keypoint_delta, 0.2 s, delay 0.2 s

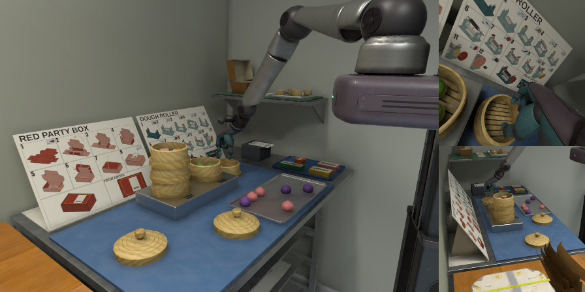R 25 368 1233, 1 100 0, -62 1 79, 28, tips 15 17 124, 15 77 126, 6 44 74, -10 40 66, -21 39 59. Base. Camera 471, 0 26 97, 100 -1 0

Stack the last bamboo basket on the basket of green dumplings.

R501507501496501504501500496t500500500i500499500m500500500r500500499l500500500 B500500500
